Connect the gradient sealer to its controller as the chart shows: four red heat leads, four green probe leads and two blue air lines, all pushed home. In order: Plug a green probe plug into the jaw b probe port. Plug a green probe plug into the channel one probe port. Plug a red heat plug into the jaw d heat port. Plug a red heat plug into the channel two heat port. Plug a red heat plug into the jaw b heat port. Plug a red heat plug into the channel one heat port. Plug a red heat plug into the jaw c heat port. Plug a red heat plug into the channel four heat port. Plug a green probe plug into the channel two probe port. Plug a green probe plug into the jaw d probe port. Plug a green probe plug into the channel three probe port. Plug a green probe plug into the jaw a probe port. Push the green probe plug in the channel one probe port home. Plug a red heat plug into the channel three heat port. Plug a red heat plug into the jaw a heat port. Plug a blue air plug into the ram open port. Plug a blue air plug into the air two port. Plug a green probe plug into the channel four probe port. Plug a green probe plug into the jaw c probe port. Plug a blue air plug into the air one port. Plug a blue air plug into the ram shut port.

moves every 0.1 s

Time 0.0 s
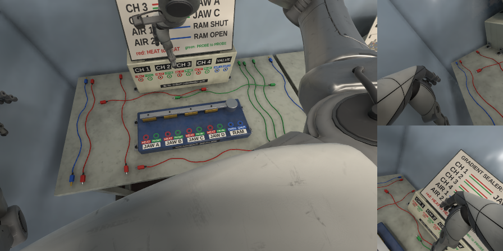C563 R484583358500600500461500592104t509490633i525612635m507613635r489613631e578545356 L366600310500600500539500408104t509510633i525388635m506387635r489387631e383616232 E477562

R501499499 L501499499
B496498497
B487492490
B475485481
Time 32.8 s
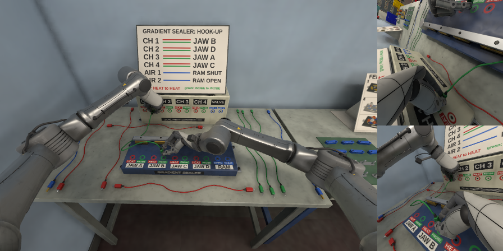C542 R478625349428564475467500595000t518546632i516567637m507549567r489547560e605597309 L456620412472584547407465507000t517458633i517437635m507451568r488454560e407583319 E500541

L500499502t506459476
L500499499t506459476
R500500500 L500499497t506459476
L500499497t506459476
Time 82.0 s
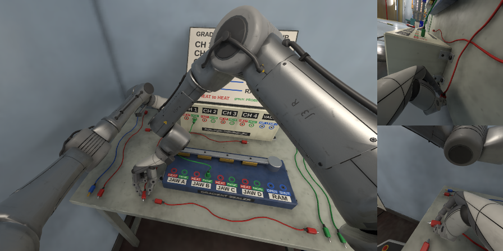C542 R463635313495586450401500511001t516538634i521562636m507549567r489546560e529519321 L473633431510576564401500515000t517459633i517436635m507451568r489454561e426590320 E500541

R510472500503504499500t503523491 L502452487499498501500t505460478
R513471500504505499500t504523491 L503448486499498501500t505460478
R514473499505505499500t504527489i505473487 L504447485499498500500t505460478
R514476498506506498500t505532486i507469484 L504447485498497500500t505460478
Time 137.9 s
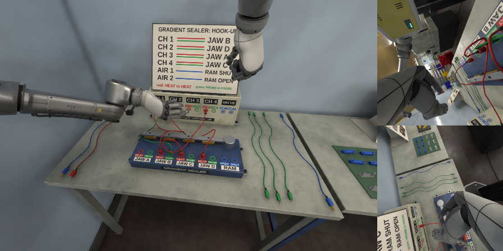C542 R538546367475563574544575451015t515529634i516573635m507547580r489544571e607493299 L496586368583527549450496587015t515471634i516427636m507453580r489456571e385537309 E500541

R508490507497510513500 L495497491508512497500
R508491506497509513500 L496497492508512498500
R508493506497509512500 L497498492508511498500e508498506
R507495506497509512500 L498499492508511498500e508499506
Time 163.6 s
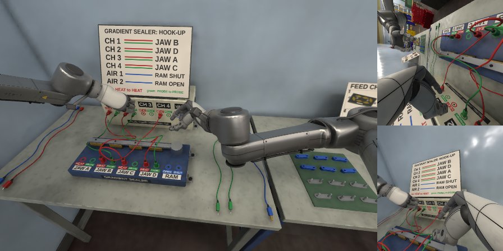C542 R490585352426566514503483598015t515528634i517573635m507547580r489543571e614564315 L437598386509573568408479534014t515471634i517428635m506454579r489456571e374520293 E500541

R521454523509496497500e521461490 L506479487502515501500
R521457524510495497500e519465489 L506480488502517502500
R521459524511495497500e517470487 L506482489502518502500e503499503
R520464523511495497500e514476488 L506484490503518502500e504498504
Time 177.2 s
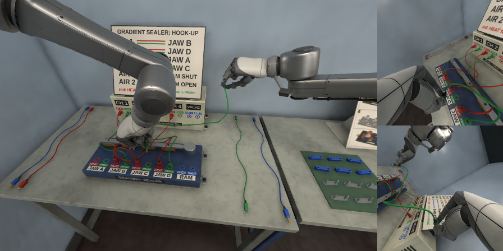C542 R538568383461578549412452507000t517538634i517560636m507549567r489547560e634527293 L468591330517597518599484495000t517458634i518437635m507451567r488454560e415494309 E500541

Rt502519493 L499499499t505464480 B503561505
Rt502519493 Lt505464480 B503563506
Rt502519493 L501499498t505464481 B504564506
Rt502519493 Lt505464481 B504562506
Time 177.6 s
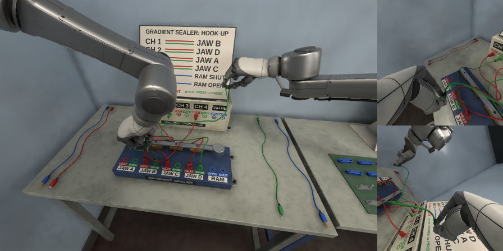C542 R539568383462578549412452507000t517538634i517560636m507549567r489547560e635527292 L469591330517597518599484495000t517458633i518437635m507451567r488454560e416494310 E500541

Rt502519493 Lt505464481 B503557505
Rt502519493 Lt505464481 B502550505
Rt502519493 Lt505464481 B502540504
Rt502519493 Lt505464481 B502529503
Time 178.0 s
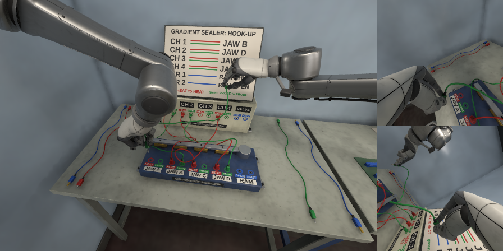C542 R539568383462578549412453507000t517538634i517560636m507549567r489547560e637527292 L470591330518597518598483495000t517458633i518437635m507451567r488454560e418493309 E500541

Rt502519493 Lt505464481 B501518502
Rt502519493 Lt505464481
Rt502519493 Lt505464481
Rt502519493 Lt505464481
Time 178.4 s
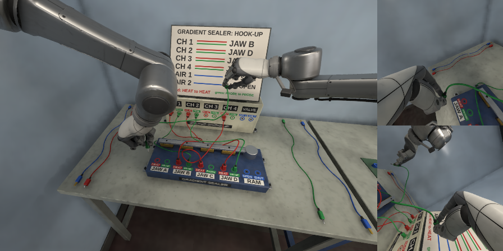C542 R540568383462578549412453507000t517538634i517560636m507549567r489547560e636527292 L470591330517597518598483495000t517458633i518437635m507451567r488454560e418493309 E500541

Rt502519493 Lt505464481
Rt502519493 Lt505464481
Rt502519493 Lt505464481
Rt502519493 Lt505464481
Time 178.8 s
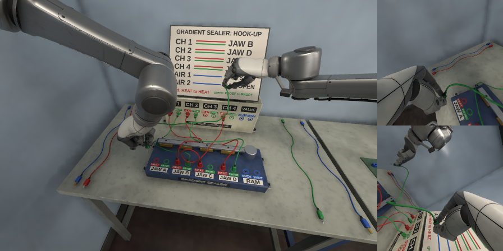C542 R539568383462578549412453507000t517538634i517560636m507549567r489547560e635527292 L469591330517597518599484495000t517458633i518437635m507451567r488454560e417494310 E500541

Rt502519493 Lt505464481
Rt502519493 Lt505464481
Rt502519493 Lt505464481
R498499499500500499500t502519493 L499500499501500500500t505464481
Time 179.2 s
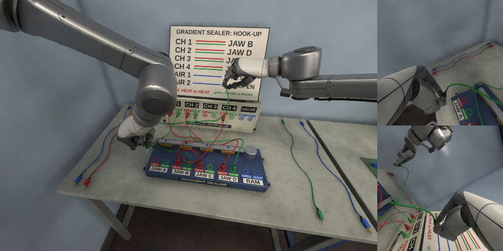C542 R539568383462578549412452507000t517538634i517560636m507549567r489547560e635527292 L469591330517597518599484495000t517458633i518437635m507451567r488454560e416493310 E500541

R497500498501501496500t502519493 L498501498506500500500t505464481
R497502497503502492500t502519493 L498502496511501501500t505464481
R495506496504503489500t502519493 L500505494515501502500t506464481
R494511496504503487500t503523491i505475489 L501509493517500503500t506464481
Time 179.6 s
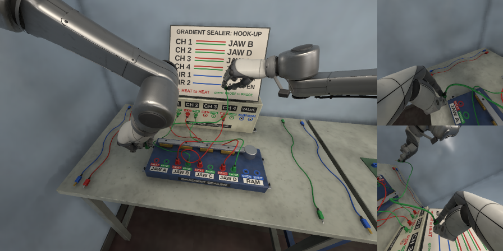C542 R539570383471580553408461508000t517538634i517560636m507549567r489547560e633522293 L469592329516594532599486491000t517458633i518437635m507451567r488454560e421492310 E500541

R493518496504503487500t503527489i505472486 L502514492517500503500t506464481
R493525497504503487500t504531486i507468483 L504518492517501502500t506464481
R491533497503503487500t504534484i507465481 L505524492517501502500t506464481
R490539498503503487500t505538481i508462478 L506529493516501502500t506464481e558528519
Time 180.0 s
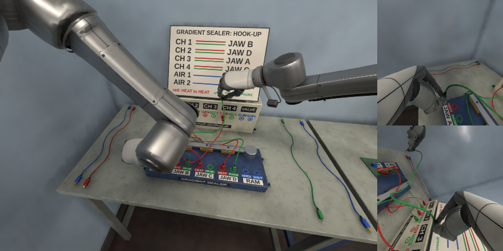C542 R536582382489580558403479510000t517538634i517560636m507549567r489547560e627516297 L471600327513583555599493487000t517458633i518437635m507451567r488454560e440497317 E500541

R490543499504502488500t506540479i509461476 L507531495515500502500t506464481
R490547501503502490500t505539479 L508532498514500502500t506464481
R491548504502502491500t505539480 L509532503511500501500t506464481
R492545507502502493500t505539480 L509530509509500501500t506464481
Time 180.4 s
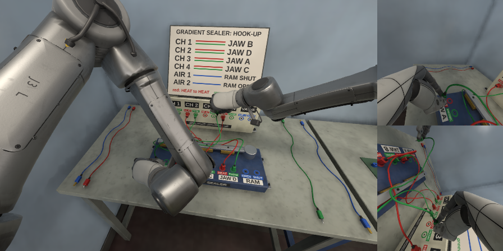C542 R533599383502579562401493513000t517539634i517560636m507549567r489547560e619521307 L474612327512572569599497486000t517458633i518437635m507451567r488454560e462514323 E500541

R493540510502501495500t505539480 L507525516507500501500t506464481
R496533513502501496500t505539480 L507519521505500500500t506464481
R498523514t505539480 L506513523t506464481
R500515512t505539480 L504507522501501500500t506464481
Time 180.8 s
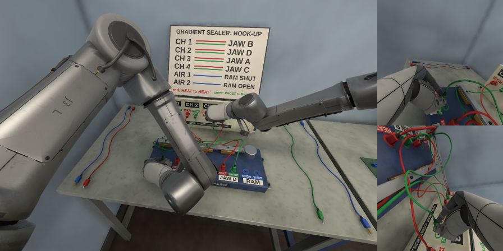C542 R532617389509577564401500515000t517539634i517560636m507549567r489547560e614532313 L478623337511565575599500486000t517458633i518437635m507451567r488454560e467523325 E500541

R500508507t505539480 L501503513t506464481
Rt504532485i507466482 Lt506464481
Rt503525490i505473487m500500499r500501499 L499499499500500500500t506464481i508537478
Rt502518494i504480492 Lt506464481
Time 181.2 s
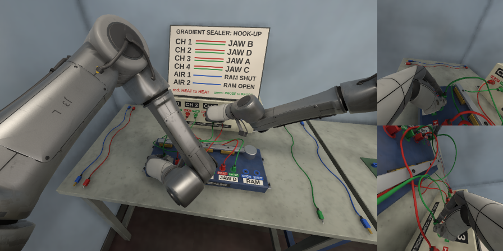C542 R532619392509577564401500514000t517539634i518560636m507549567r489547560e613535314 L479624341511564576599500485000t517458633i517437635m507451567r488454560e466524325 E500541

Rt502518494r500500499 L499499499t506464481
Rt502519493m500500501r500499500 Lt505464481
R499499499500500499500 Lt505464481
Rt503519493i494480490 Lt505464481
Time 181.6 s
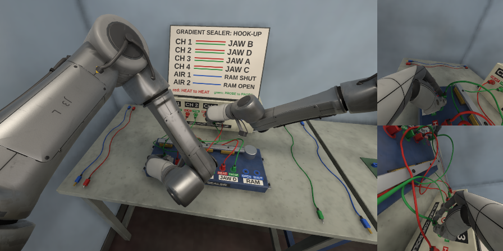C542 R532620392509577564401500515000t517539634i528558636m507549567r489547559e613534314 L479624341511565576599500485000t517458633i517437635m507451567r488454560e466524325 E500541

Lt505464481
Lt505464481
Rt505520493i502481492 Lt505464481
Rt505520493 Lt505464481
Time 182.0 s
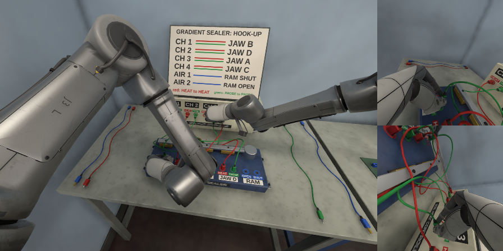C542 R532619392510577564401500514001t516537634i517559636m507549567r489547559e613534314 L479624341511565576599500485000t517458633i517437635m507451567r488454560e466524325 E500541

Rt505520493 Lt505464481
Rt505520493 Lt505464481
Rt505520493 Lt505464481
Rt505520493 Lt505464481
Rt505520493 Lt505464481
R499499500t505520493 Lt505464481
R499499503t505520493 L500500498t505464481
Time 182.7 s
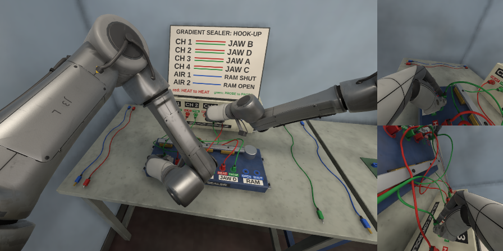C542 R532620392510576564401500515001t516538634i517560636m507549567r489547559e613534315 L479624341511565576599500485000t517458633i517437635m507451567r488454560e466524325 E500541

R499498506t505520493 L501502498t505464481
R499498506t505520493 L501504499t505464481
R499499506t505520493 L499504499t505464481
R500500505t505520493 L499504500501500500500t505464481
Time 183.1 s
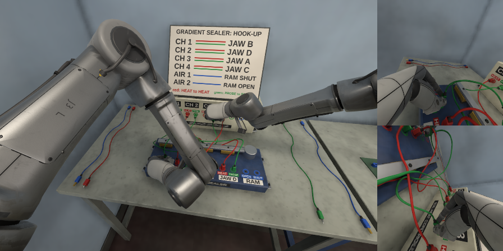C542 R532620395510577564401500514001t516538634i517560636m507549567r489547559e612535315 L479626341511564576599500485000t517458633i517437635m507451567r488454560e467525326 E500541

R500500503t505520493 L499504500t505464481
R500499501t505520493 Lt505464481
Rt505520493 Lt505464481
Rt505520493 Lt505464481
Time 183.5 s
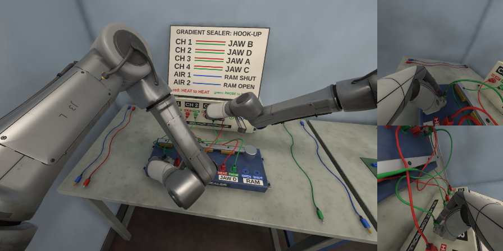C542 R532620396510577564401500514001t516538634i517560636m507549567r489547559e612535316 L480627341511564576599500485000t517458633i517437635m507451567r488454560e468527326 E500541

Rt505520493 Lt505464481
Rt506522492i504480491m500499500r500500501 Lt505464481
Rt506526490i505476489 Lt505464481
Rt506524491i504477490 L500500500t505464481
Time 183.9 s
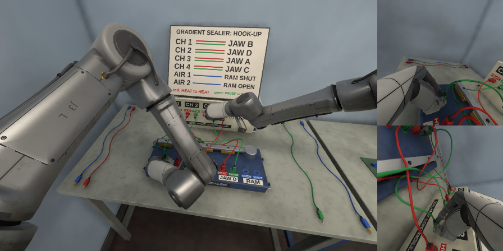C542 R533620396510576564401500515000t516538634i519560636m507549567r489547560e612535316 L480627341511564576599500485000t517458633i517437635m507451567r488454560e468527326 E500541

Rt505520493i501481492 L499500501t505464481
Rt506524491i504478490 L499500500t505464481
Rt505520493i503481493 Lt505464481
Rt505520493 Lt505464481
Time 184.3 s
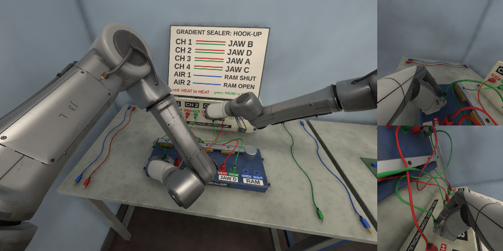C542 R532620396510577564401500514000t516538634i518560636m507548567r489547560e612535316 L480627341511564576599500485000t517458633i517437635m507451567r488454560e468527326 E500541

Rt505521493i503480492 Lt505464481
Rt506524491i505476489 Lt505464481
R499500501t506523491 L499501500t505464481
R500500503t506526489i505475488 L500503500t505464481e497505502
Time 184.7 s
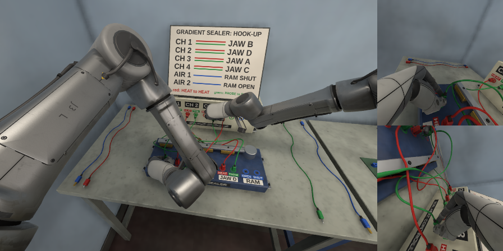C542 R532620396510577564401500514000t516538634i517560636m507548567r489547560e612536316 L480627342511564576599500485000t517458633i517437635m507451567r488454560e468527326 E500541

R500500505t506522492i504479491r500500499 L500505500t505464481e493509504
R500500506t506526490i505475489 L499506500t505464481e490513505
R500500506t506529487i506471486 L499507500t505464481e492513504
R501499507t507533485i507468483 L499507500t505464481
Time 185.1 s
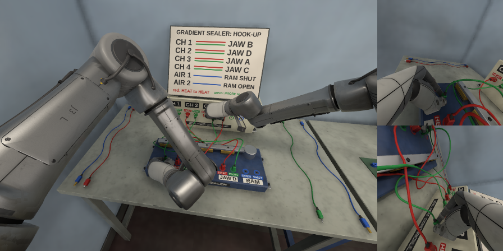C542 R533620398509577564401500514000t517539634i517560636m507548567r489547559e611536317 L480629342511564576599501485000t517458633i517437635m507451567r488454560e465531328 E500541

R501500508501500502500t507536482i508464480r500500501 L499508501499502500500t505464481
R501500510501500504500t508539479i509461476 L499509502499504500500t505464481
Rt508539479 Lt505464481
R500501506500501498500t508539479 L500506501500498499500t505464481
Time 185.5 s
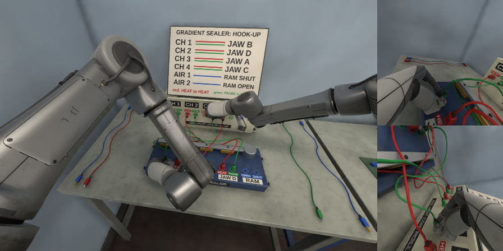C542 R533620400507577564401497514000t517539634i517560636m507548567r489547560e612540317 L479630342513564576598501482000t517458633i517437635m507451567r488454560e465532329 E500541

R500501506500501496500t508539479 L500506501499496499500t505465481
R500500506 L500505502499498500500t505464481
R500500506 Lt505463480i508536480
Lt505463480
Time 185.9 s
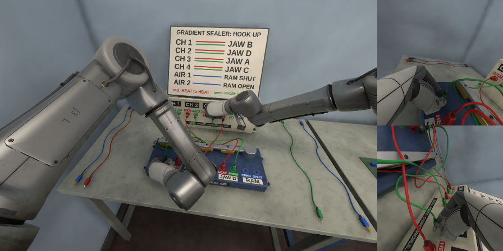C542 R533620400509577563401500514000t517539634i517560636m507548567r489547560e610537318 L480630342511564576599501485000t517458633i517437635m507451567r488454560e465533329 E500541

Lt505463480
L499506502t505463480
Lt505463480
L499506502498500500500t505463480
L499507502496500500500t505463480
L500507501498500500500t505463480
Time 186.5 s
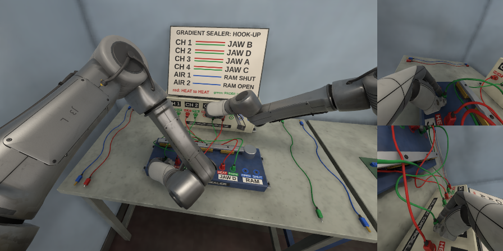C542 R533620400509577563401500514000t517539634i517560636m507548567r489547560e610537318 L479630342511565575599501485000t517458633i517437635m507451567r488454560e464532329 E500541

L500508501501500502500t505463480
L500508501502500501500t505463480
L499508501502500498500t505463480
L498508501500500496500t505463480
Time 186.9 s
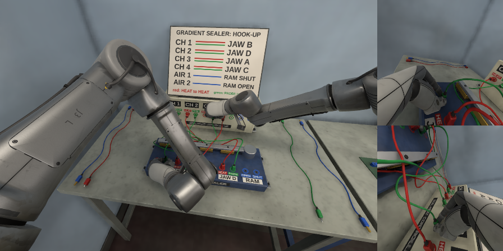C541 R533620400509577563401500514000t517539634i517560636m507548567r489547560e610537318 L479630342511562578599501485000t517458633i517437635m507451567r488454560e466534329 E500541

L499508501497500496500t505463480
Lt505463480
L499508501498500501500t505463480
L500508501498500502500t505463480
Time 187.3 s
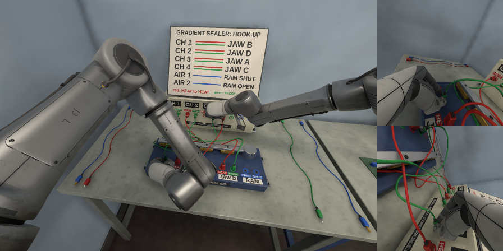C541 R533620400509577563401500514000t517539634i517560636m507548567r489547560e610537318 L479630342511563577599500485000t517458633i517437635m507451567r488454560e465533329 E500541

Lt505463480
Rt507538480 Lt505463480
L499508501t505463480
Lt505463480
R500500504 L499505501t505463480
R499499500 L499501500t505463480
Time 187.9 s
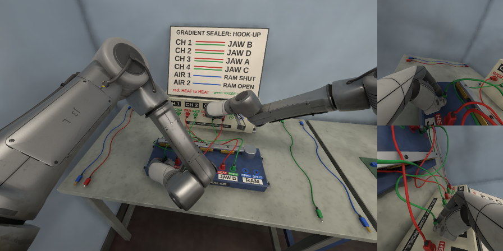C542 R533619400509577563401500515000t517539634i517560636m507548567r489547560e610537318 L479630342511564576599501485000t517458633i517437635m507451567r488454560e465533329 E500541

R499499498 L499499500t505463480
R499499497 L499498500t505463480
L499498499t505463480
Rt507535483i508464480 Lt505463480
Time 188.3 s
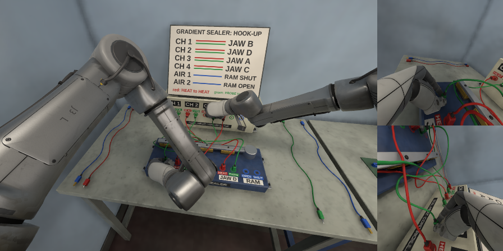C542 R533619398510577564401500515000t517539634i517560636m507548567r489547560e611536316 L480629341511564576599500485000t517458633i517437635m507451567r488454560e465532327 E500541

Rt506528488i506471486m500501499r500500499 Lt505463480
Rt505520493i504478491r500501498 Lt505463480
Rt504517494i503481492r500500499 Lt504465482i507535481
R499499499t502509498i501491497 L499500499t502482493i503518493
R499499501t500501500i500499500m500499501r500499501 L499502499t500500499i500501500
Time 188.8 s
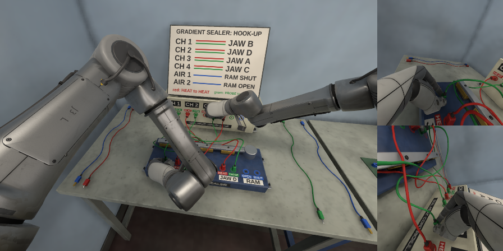C542 R533619398510577564401500515001t516538634i517561636m507549566r489547559e611536316 L480629341511564576599500485000t517459633i517437635m507451567r488454560e465532327 E500541

Rt500500499i500501500r500500501 L499503499t500501500i500499500
hold
R499500501t500500499i500500499 Lt500500499i500500499
Rt500499500i500501500 Lt500501500i500499500
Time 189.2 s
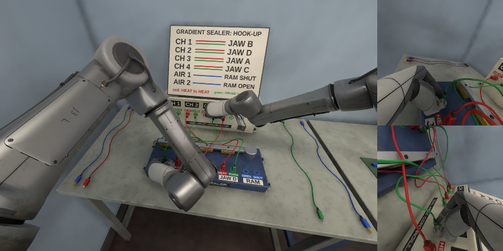C542 R533619399510577564401500515003t516536634i517562636m507549567r489547560e611536316 L479630341511564576599500485001t517461634i517435635m507451567r488454560e465532328 E500541

Rt499496500i499506499m500500501r500499501 Lt499505500i499495500m500500501r500500501
Rt499492500i499510499m500500502r500498505 Lt498511500i499490500m500501505r500502505
R499496496t499492500i499510499m500499507r501497507 L499495498t498509500i499492500m500501504r501503507
R499493491t499496500i499505500m500499505r501497507 L499489496i500497500m499501508r501502507
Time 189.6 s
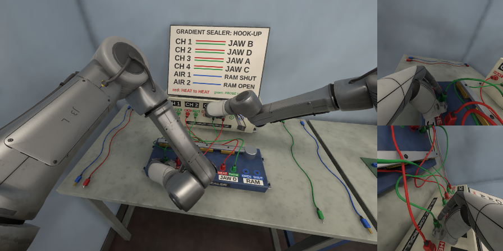C542 R533619399510577564401500515014t515529634i516571635m507548570r489545565e611536316 L479630341511564576599500485014t515470633i516426635m507452571r489456565e465532327 E500541

R501487484m499499508r500499506 L498480495t500501501i500501501m500500504r501501506
R505481479500500501500m499500506r500500504 L498471497m500500502
R513476477500499502500i500499500m499500506 L499462502500499501500i500502500m500500502r500500502
R523471478499499503500t500501500m500500502r500500501 L501456510500499502500
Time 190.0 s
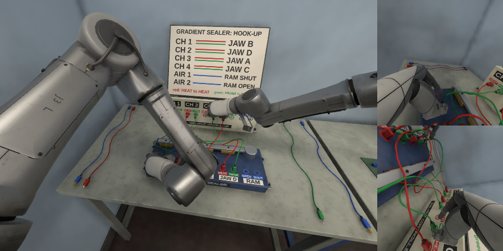C542 R535613392509577564401499515015t515528634i516573635m507547578r489543570e617529310 L479620340511564576599500485015t515471634i516427636m507453575r490457571e462521326 E500541

R531470481498499505500m500500502 L502454517499499503500
R536470484499499506500i500499500 L502455523499499504500m500500502e485459486
R540472487499499507500 L503459528499498505500m500500502
R544473489498498508500 L504463531499498505500m500500502
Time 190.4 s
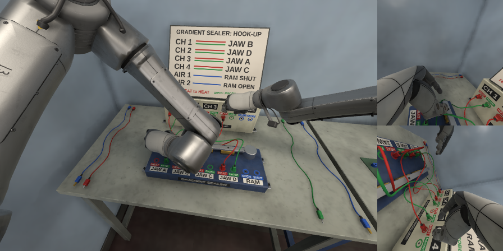C542 R550599384500578563401490513014t515529634i516573635m507547580r489543571e632526295 L480599350505567575599507488014t515471634i516428635m507453578r490457571e455504320 E500541

R546475490497498510500 L504470534498498506500m500500502
R546477489497498513500 L505476536498498507500
R545480484 L504486533497498506500
R544483480501500498500 L504496526496500504500
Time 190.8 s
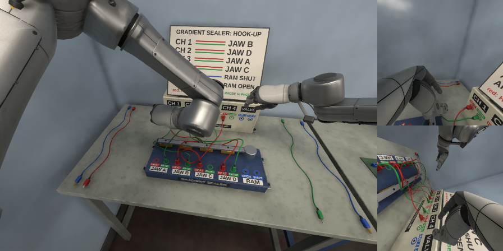C542 R570590378488579560403476511014t515529634i516573635m507547580r489543571e644530277 L482589365496570571598516491014t515471634i516428635m507453580r490457571e453499318 E500541

R540485475502501492500 L503506521496501502500
R538486471501502490500 L502514520496501501500
R538488469501502490500 L503520520497502500500
R539490468501501492500 L505523522497502500500
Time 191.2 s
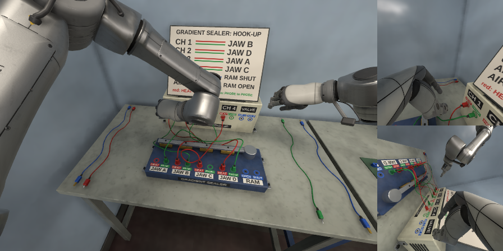C542 R588584367499578563401489513014t515529634i516573635m507547580r489543571e649522260 L484594375495575566598517488014t515471634i516428635m507453580r490457571e455505321 E500541

R538491468500501493500 L505526524497501500500
R537491468500501493500 L505528526498501500500
R531492471499501495500 L504529526499501500500
R524494476499501496500 L503527525499501500500
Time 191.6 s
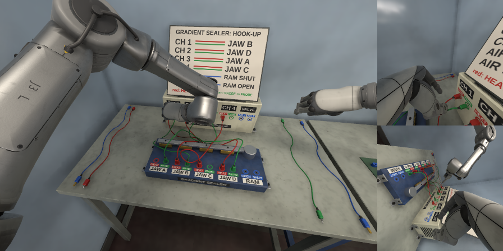C542 R603580354507577564401497514014t515529634i516573635m507547580r489543571e652522241 L486606387495577563598518487014t515471634i516428635m507453580r490457571e457517325 E500541

R517496482 L502524523
R511497488499500498500 L502521522
R506498494 L501514515
L500506505
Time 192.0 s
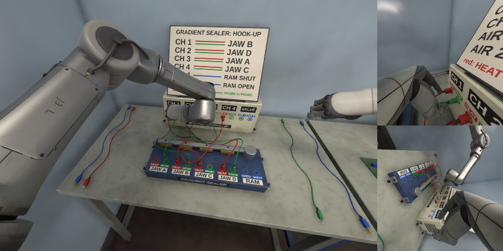C542 R609579349509577564401500515014t515529634i516573635m507547580r489543571e652523235 L488614396495578563598518486014t515471634i516428635m507453580r490457571e460527328 E500541

hold
hold
hold
L499500499
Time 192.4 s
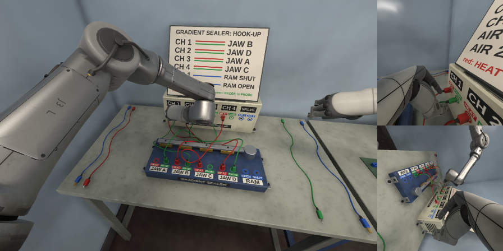C542 R610579349509577563401500515014t515529634i516573635m507547580r489543571e653523235 L488615397495578563597517486014t515471634i516428635m507453580r490457571e460527328 E500541

hold
R499499500
hold
R498498499
